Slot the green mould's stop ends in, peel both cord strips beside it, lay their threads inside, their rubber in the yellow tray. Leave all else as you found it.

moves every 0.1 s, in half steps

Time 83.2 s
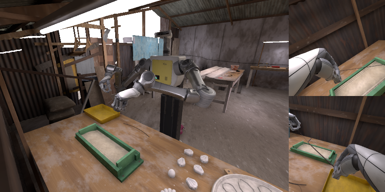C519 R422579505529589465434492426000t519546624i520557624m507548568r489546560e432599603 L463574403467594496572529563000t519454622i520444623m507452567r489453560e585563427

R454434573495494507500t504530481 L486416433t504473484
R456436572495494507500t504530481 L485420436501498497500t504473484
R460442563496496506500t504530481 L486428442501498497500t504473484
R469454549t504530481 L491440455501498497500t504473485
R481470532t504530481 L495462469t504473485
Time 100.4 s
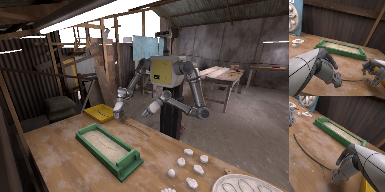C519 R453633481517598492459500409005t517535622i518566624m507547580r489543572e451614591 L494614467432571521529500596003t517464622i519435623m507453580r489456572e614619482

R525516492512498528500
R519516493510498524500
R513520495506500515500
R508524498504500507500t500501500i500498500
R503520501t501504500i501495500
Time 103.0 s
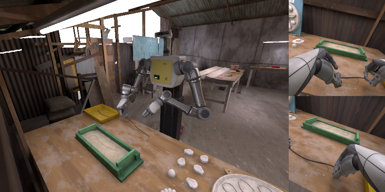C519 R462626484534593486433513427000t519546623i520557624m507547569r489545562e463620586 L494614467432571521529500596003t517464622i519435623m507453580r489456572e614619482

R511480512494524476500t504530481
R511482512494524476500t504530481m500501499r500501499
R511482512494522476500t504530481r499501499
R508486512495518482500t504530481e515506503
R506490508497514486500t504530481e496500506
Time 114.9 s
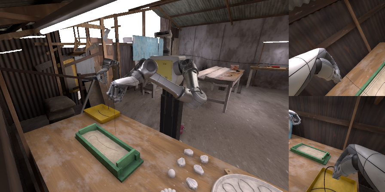C519 R411566524526590464437487423000t519545624i520557624m507548568r488546560e428591618 L462557391465593487578537550000t519453622i520443623m507451568r489454560e574567429

R485480514t504530481 L494478471498502501500t503473484
Rt504530481 L500492491t503473484
R503498501t504530481 Lt503473484
Rt504530481 Lt503473484
Rt504530481 Lt503473484
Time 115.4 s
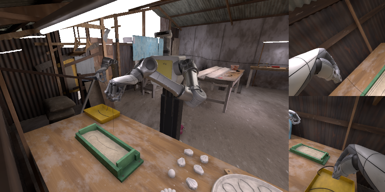C519 R410564525526590464437488423000t519545624i520557624m507548568r488546560e426589619 L461555389465593486579537549000t519453622i520443623m507451568r489454560e572564429

Rt504530481 Lt503473484
Rt504530481 Lt503473484
R504498500t504530481 L503500501t503473484
Rt504530481 Lt503473484
Rt504530481 Lt503473484
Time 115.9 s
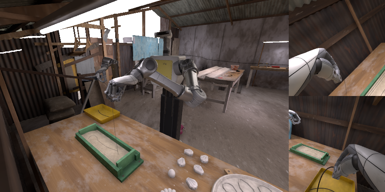C519 R410564525526590464437488423000t519545624i520557624m507548568r488546560e426589619 L461555389465592486579537549000t519453622i520443623m507451568r489454560e572564429

Rt504530481 Lt503473484
Rt504530481 Lt503473484
Rt504530481 Lt503473484
Rt504530481 Lt503473484
Rt504530481 Lt503473484
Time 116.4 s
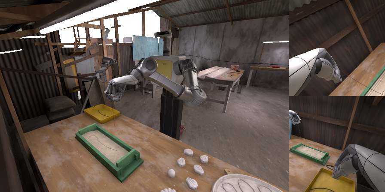C519 R410564525526590464437488423000t519545624i520557624m507548568r488546560e426589619 L461555389465592486579537549000t519453622i520443623m507451568r489454560e572564429

Rt504530481 Lt503473484
Rt504530481 Lt503473484
Rt504530481 Lt503473484
Rt504530481 Lt503473484
Rt504530481 Lt503473484
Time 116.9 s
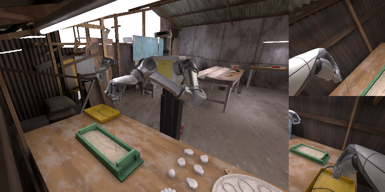C519 R410564525526590464437488423000t519545624i520557624m507548568r488546560e426589619 L461555389465592486579537549000t519453622i520443623m507451568r489454560e572564429

Rt504530481 Lt503473484
Rt504530481 Lt503473484
Rt504530481 Lt503473484
Rt504530481 Lt503473484
Rt504530481 Lt503473484
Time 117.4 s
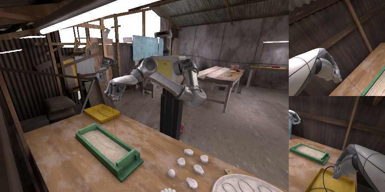C519 R410564525526590464437488423000t519545624i520557624m507548568r488546560e426589619 L461555389465592486579537549000t519453622i520443623m507451568r489454560e572564429

Rt504530481 Lt503473484
Rt504530481 Lt503473484
Rt504530481 Lt503473484
Rt504530481 Lt503473484
Rt504530481 Lt503473484
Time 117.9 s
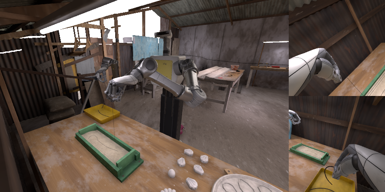C519 R410564525526590464437488423000t519545624i520557624m507548568r488546560e426589619 L461555389465592486579537549000t519453622i520443623m507451568r489454560e572564429

Rt504530481 Lt503473484
Rt504530481 Lt503473484
Rt504530481 Lt503473484
Rt504530481 Lt503473484
Rt504530481 Lt503473484
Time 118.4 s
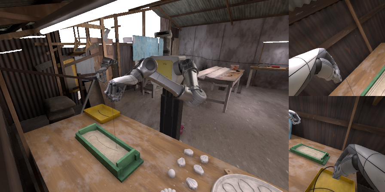C519 R410564525526590464437488423000t519545624i520557624m507548568r488546560e426589619 L461555389465592486579537549000t519453622i520443623m507451568r489454560e572564429

Rt504530481 Lt503473484
Rt504530481 Lt503473484
Rt504530481 Lt503473484
Rt504530481 Lt503473484
Rt504530481 Lt503473484
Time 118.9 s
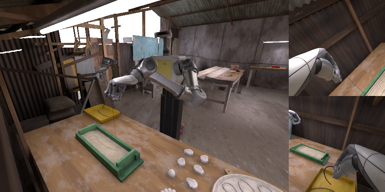C519 R410564525526590464437488423000t519545624i520557624m507548568r488546560e426589619 L461555389465592486579537549000t519453622i520443623m507451568r489454560e572564429

Rt504530481 Lt503473484
Rt504530481 Lt503473484
Rt504530481 Lt503473484
Rt504530481 Lt503473484
Rt504530481 Lt503473484
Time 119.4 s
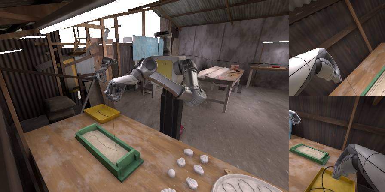C519 R410564525526590464437488423000t519545624i520557624m507548568r488546560e426589619 L461555389465592486579537549000t519453622i520443623m507451568r489454560e572564429

Rt504530481 Lt503473484
Rt504530481 Lt503473484
Rt504530481 Lt503473484
Rt504530481 Lt503473484
Rt504530481 Lt503473484
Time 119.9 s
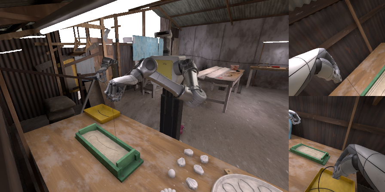C519 R410564525526590464437488423000t519545624i520557624m507548568r488546560e426589619 L461555389465592486579537549000t519453622i520443623m507451568r489454560e572564429

Rt504530481 Lt503473484
Rt504530481 Lt503473484
Rt504530481 Lt503473484
Rt504530481 Lt503473484
Rt504530481 Lt503473484
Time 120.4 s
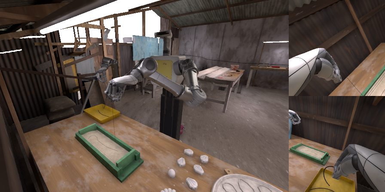C519 R410564525526590464437488423000t519545624i520557624m507548568r488546560e426589619 L461555389465592486579537549000t519453622i520443623m507451568r489454560e572564429

Rt504530481 Lt503473484
Rt504530481 Lt503473484
Rt504530481 Lt503473484
Rt504530481 Lt503473484
Rt504530481 Lt503473484
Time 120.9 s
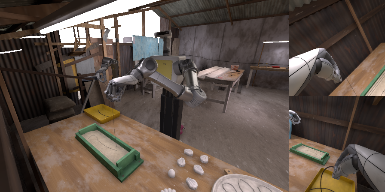C519 R410564525526590464437488423000t519545624i520557624m507548568r488546560e426589619 L461555389465592486579537549000t519453622i520443623m507451568r489454560e572564429

Rt504530481 Lt503473484
Rt504530481 Lt503473484
Rt504530481 Lt503473484
Rt504530481 Lt503473484
Rt504530481 Lt503473484
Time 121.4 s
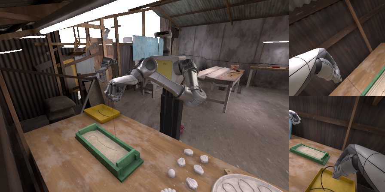C519 R410564525526590464437488423000t519545624i520557624m507548568r488546560e426589619 L461555389465592486579537549000t519453622i520443623m507451568r489454560e572564429

Rt504530481 Lt503473484
Rt504530481 Lt503473484
Rt504530481 Lt503473484
Rt504530481 Lt503473484
Rt504530481 Lt503473484
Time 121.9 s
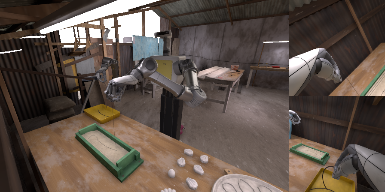C519 R410564525526590464437488423000t519545624i520557624m507548568r488546560e426589619 L461555389465592486579537549000t519453622i520443623m507451568r489454560e572564429

Rt504530481 Lt503473484
Rt504530481 Lt503473484
Rt504530481 Lt503473484
R503504496501502502500t504530481 L501508502t503473484
R506516486506506504500t504530481 L500528504t503473484
